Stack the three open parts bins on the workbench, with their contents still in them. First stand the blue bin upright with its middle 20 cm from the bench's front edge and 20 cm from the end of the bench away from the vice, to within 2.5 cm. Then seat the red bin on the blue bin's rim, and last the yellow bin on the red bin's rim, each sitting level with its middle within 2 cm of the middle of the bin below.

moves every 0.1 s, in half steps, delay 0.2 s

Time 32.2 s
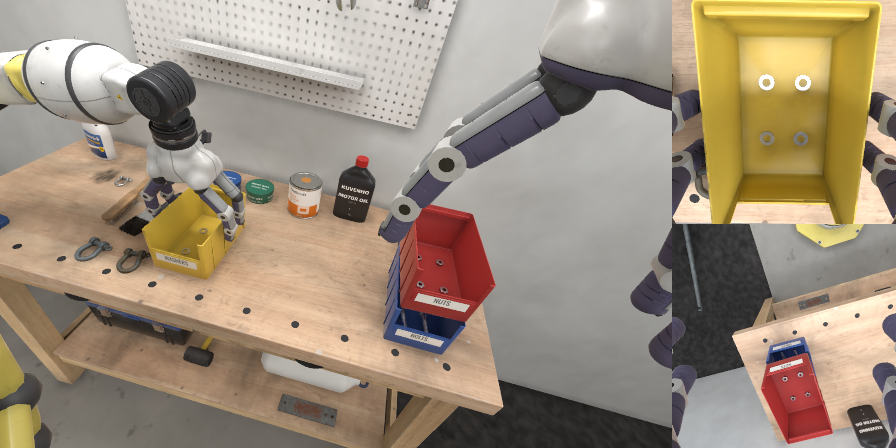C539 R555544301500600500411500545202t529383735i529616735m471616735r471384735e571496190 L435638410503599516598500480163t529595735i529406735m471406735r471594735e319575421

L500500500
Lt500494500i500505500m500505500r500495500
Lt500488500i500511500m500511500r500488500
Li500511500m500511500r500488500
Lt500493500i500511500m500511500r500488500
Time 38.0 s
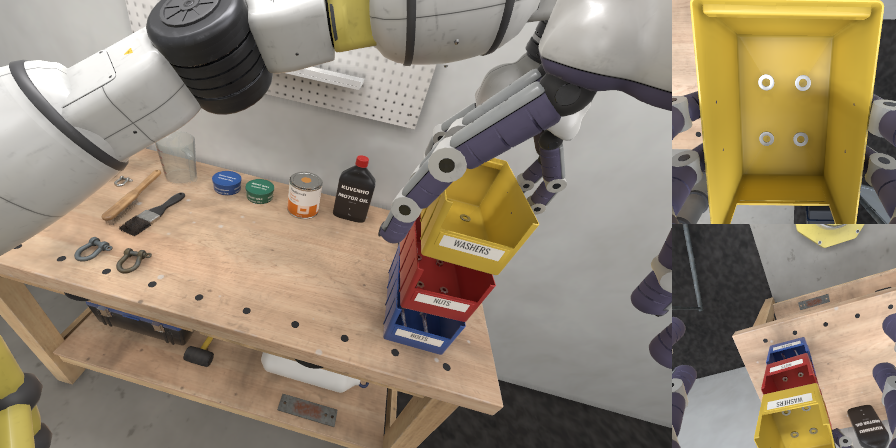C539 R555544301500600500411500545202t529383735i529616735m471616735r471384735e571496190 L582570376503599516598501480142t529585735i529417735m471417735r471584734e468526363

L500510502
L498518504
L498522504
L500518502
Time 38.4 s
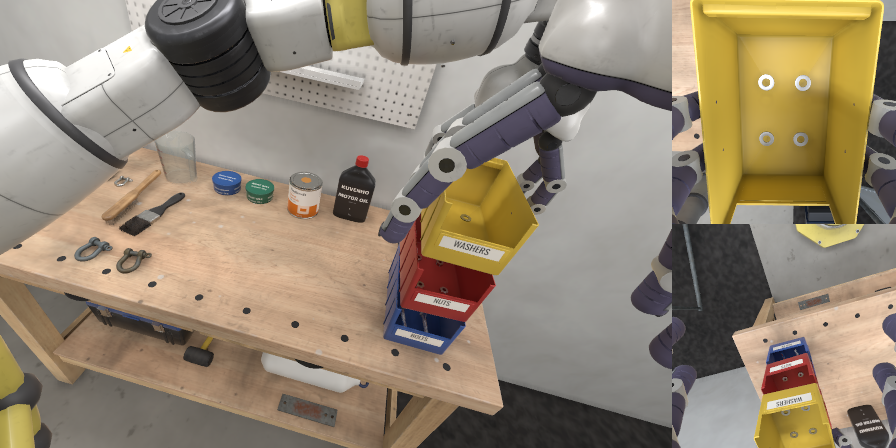C539 R555544301500600500411500545202t529383735i529616735m471616735r471384735e571496190 L582571377504599517598500479142t529585735i529417735m471417735r471584734e467527366

L500514498
L500510498
L500506500
hold
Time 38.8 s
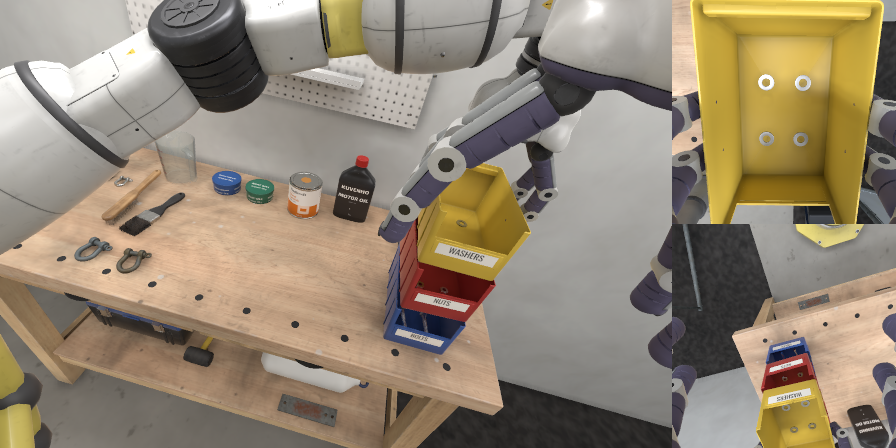C539 R555544301500600500411500545202t529383735i529616735m471616735r471384735e571496190 L582575377504599517598500479142t529585735i529417735m471417735r471584734e467528368

hold
L500502500t500488501i500520501m500520501r500478501
Lt500501500i500500501m500500501r500500501
Lt500502500i500498500m500498500r500502500
Lt500504500i500496500m500496500r500504500
Lt500509500i500491500m500491500r500509500
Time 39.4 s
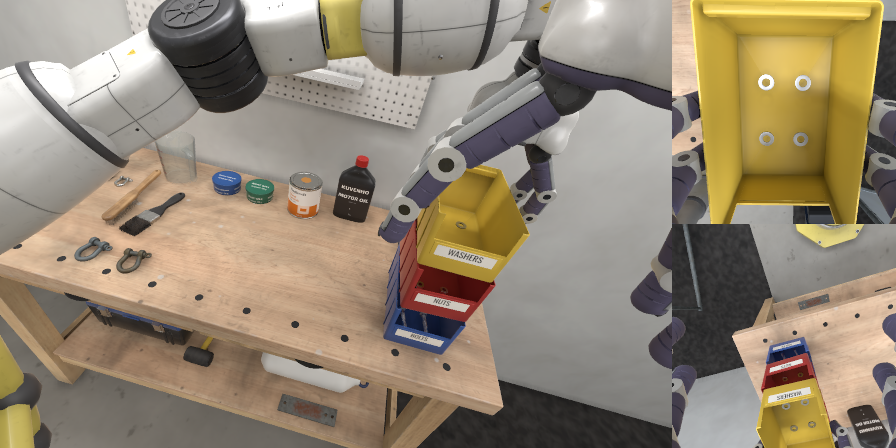C539 R555544301500600500411500545202t529383735i529616735m471616735r471384735e571496190 L582576377504599516598500479146t529587735i529415735m471415735r471586735e466528368

Li500491500m500491500r500509500
Lt500504499i500494499m500494499r500505499
hold
Lr500499500
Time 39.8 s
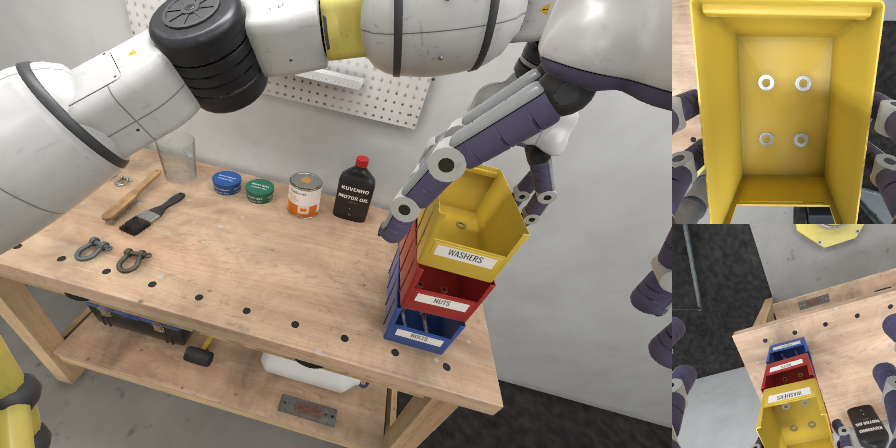C539 R555544301500600500411500545202t529383735i529616735m471616735r471384735e571496190 L582576377504599516598500479163t529595735i529406735m471406735r471595734e466528368

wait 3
L500490500
L500472500
L500446498
L500422496
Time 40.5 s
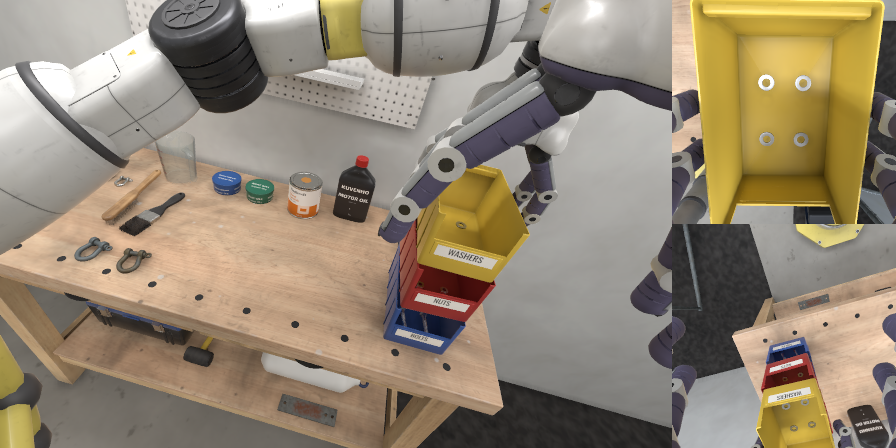C539 R555544301500600500411500545202t529383735i529616735m471616735r471384735e571496190 L582575377504599516598500479163t529594734i529406734m471406734r471594735e467527367

L495416478
L489430445
L484450417
L480470402
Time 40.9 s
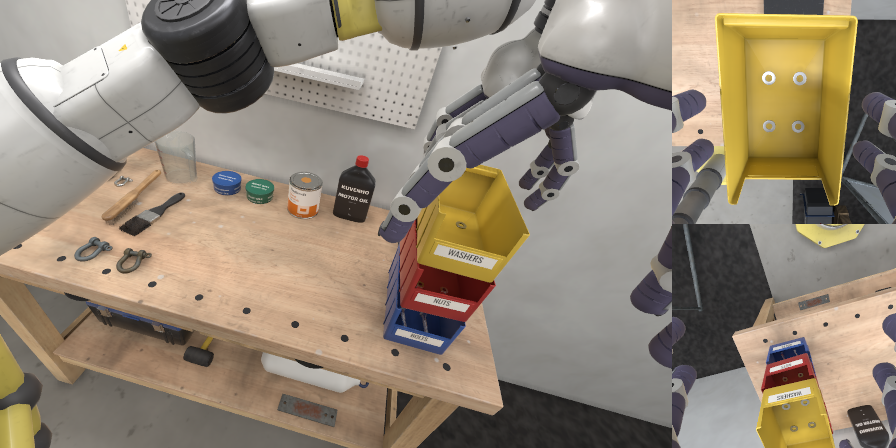C539 R555544301500600500411500545202t529383735i529616735m471616735r471384735e571496190 L581559374504599515598499479163t529594734i529406734m471406734r471594735e470522356

L480482400
L481488410
L485490425
L488492449e494484485
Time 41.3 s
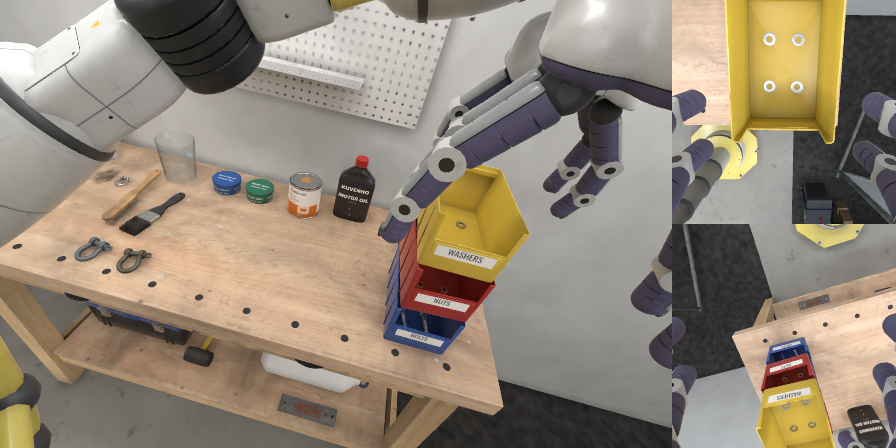C539 R555544301500600500411500545202t529383735i529616735m471616735r471384735e571496190 L577552353504598518598499480163t529594734i529406734m471406734r471594735e466515353

L492498469e494486487
hold
L500500500496500500500
hold
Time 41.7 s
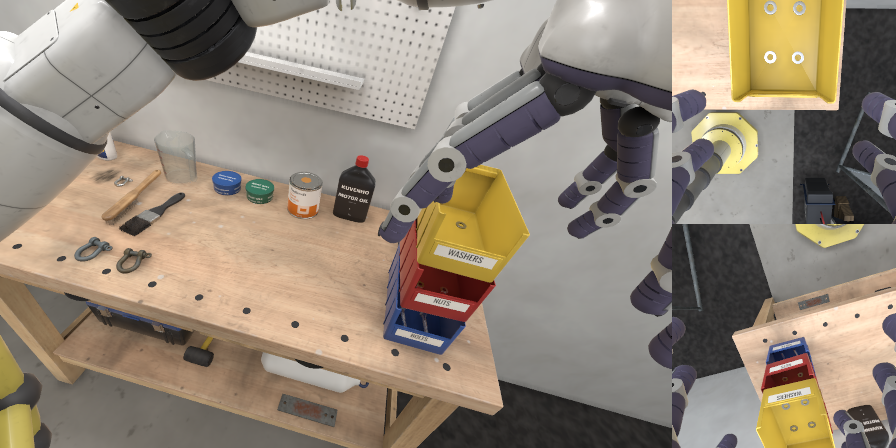C539 R555544301500600500411500545202t529383735i529616735m471616735r471384735e571496190 L575551343504598518598500479163t529594734i529406734m471406734r471594735e465512351

L500502500
hold
hold
hold
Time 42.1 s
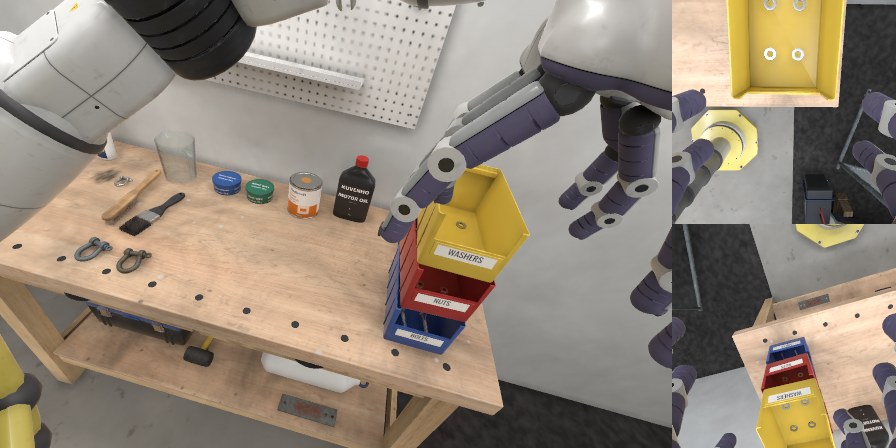C539 R555544301500600500411500545202t529383735i529616735m471616735r471384735e571496190 L575551343504599516598499479163t529594734i529406734m471406734r471594735e465513351

hold
hold
hold
hold
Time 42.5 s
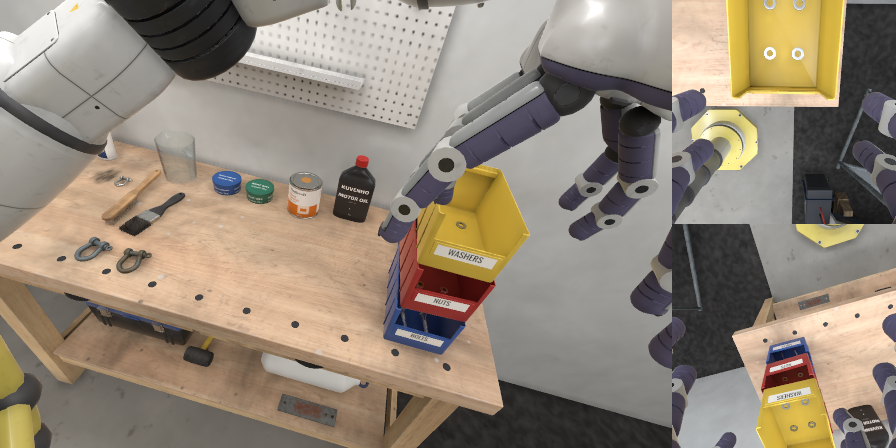C539 R555544301500600500411500545202t529383735i529616735m471616735r471384735e571496190 L575551343504599516598499480163t529594734i529406734m471406734r471594735e465513351

hold
hold
hold
hold
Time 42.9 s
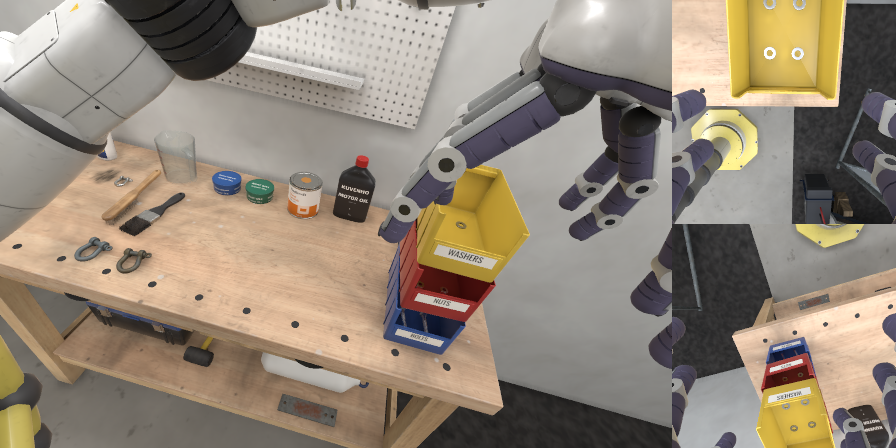C539 R555544301500600500411500545202t529383735i529616735m471616735r471384735e571496190 L575551343504599516598499479163t529594734i529406734m471406734r471594735e465513351

done
